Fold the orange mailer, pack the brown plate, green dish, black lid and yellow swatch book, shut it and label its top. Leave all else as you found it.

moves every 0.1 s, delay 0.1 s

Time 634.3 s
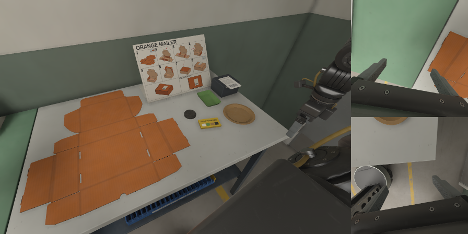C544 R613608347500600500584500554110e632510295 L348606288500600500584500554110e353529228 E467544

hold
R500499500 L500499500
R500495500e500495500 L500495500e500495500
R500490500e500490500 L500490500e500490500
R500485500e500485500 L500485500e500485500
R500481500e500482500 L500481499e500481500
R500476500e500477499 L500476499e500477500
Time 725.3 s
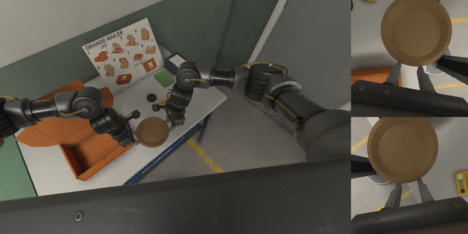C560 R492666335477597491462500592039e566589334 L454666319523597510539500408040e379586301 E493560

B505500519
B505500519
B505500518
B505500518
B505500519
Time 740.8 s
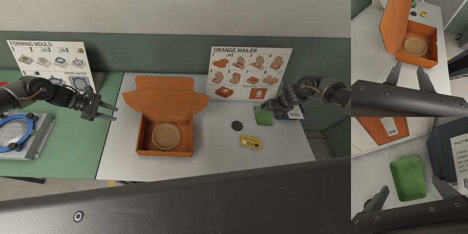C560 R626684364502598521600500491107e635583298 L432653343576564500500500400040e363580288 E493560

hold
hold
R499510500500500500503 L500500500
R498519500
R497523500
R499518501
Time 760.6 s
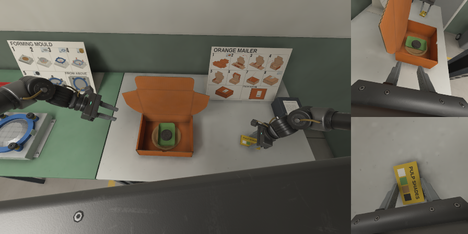C560 R599696325480598506531500595054e641581290 L432654344576564500500500400040e363580288 E493560

hold
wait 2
R500485500
R499466500
R497452501
R491453499500499501500
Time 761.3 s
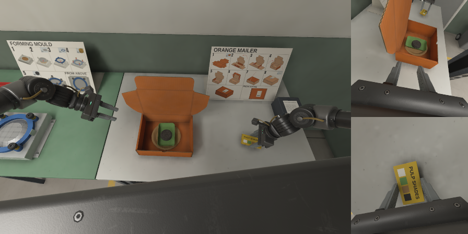C560 R598688325481598507531500595054e644575287 L432654343576565500500500400040e363580288 E493560

R475463500500498502500
R458473501500497503500
R446483503500496503500
R441490502500496503500e480512528
R440493502500496503500e476514531
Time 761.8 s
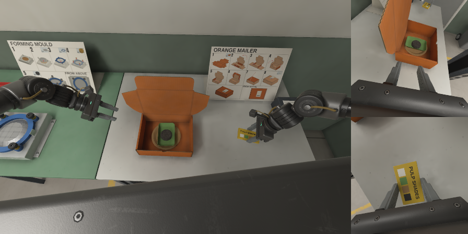C560 R582674326477597506527500596054e641575294 L432654344576565500500500400040e363580288 E493560

R441493501500496504500e473514531
R441493502500495504500
R441493501500495504500
R441493502500496503500
R440493502500496503500
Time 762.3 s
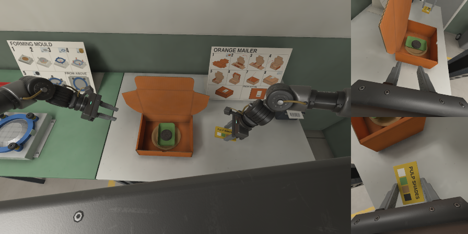C560 R553670327471596505520501598054e627582309 L432654344576565500500500400040e363580288 E493560

R441493502500496503500
R440494502501496503500e457511529
R441495503501496503500e453509528
R441497505501496502500
R443499506500496501500
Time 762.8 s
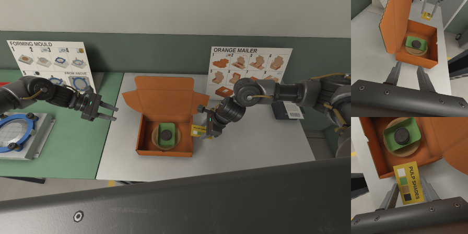C560 R522668329466594503513501599054e605587322 L432654344576565500500500400040e363580288 E493560

R442500508501497500500
R442500509501496500500
R442502509501496500500
R448508508501497498500
R456517506501498496500e444505506
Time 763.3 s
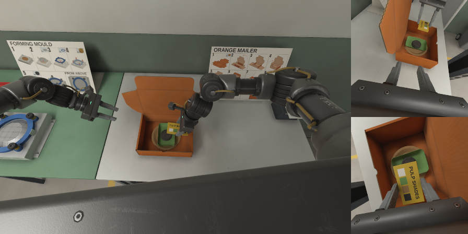C560 R497668333466594502507501600054e578591331 L432654344576565500500500400040e363580288 E493560

R472528504500498492500e450506502
R489536502500499490500e458509497
R499534501500500491500
R502526500
R502520499
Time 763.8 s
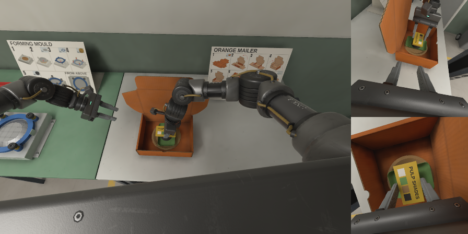C560 R488684334479598501505500600054e560595330 L432654344576564500500500400040e363580288 E493560

R501516499
R500510500
hold
R501503500
hold
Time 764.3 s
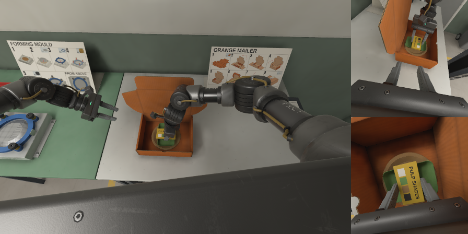C560 R487687335479598502505500600054e559598329 L432654344576564500500500400040e363580288 E493560

hold
R501502500500500499513 L501499504
R501501500 L502497507
R501500500 L502496509
R500495500 L502496508500501500500
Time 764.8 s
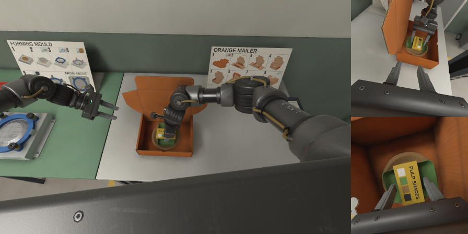C560 R488688334479598502505499600067e559598328 L433653346576564500500500400040e364580289 E493560

R501483499 L502497507
R502470497500500502500 L502497507
R507458493500500508500 L502497507
R515454490500500514494 L501496507
R533465490500500512500e563488500 L502496506
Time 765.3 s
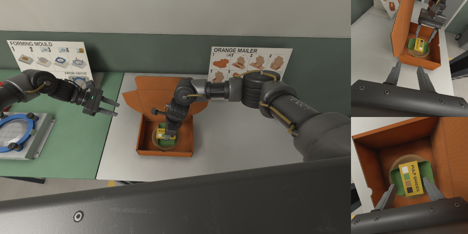C560 R492671332468595502505499600066e571593331 L434651349577564500500500400040e367579293 E493560

R549480491500500506489 L503496506
R557492493 L503497507
R559496495499500500495 L501497507
R559497498 L501497507
R558494500499500502495 L501497507500501500500
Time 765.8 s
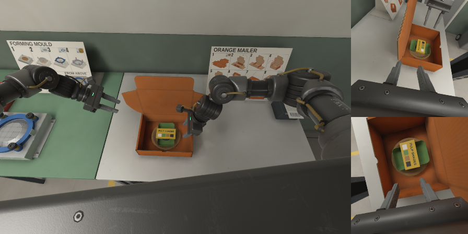C560 R519667329466594502505500600046e600588325 L434649353577564499500500400040e368578295 E493560

R553488506500501514500 L502497507
R547480514501502526495 L502497507
R543472523503503534500e577484437 L502497506
R538468529504503535500e556483447 L502496506
R527469534503502526500 L501497507
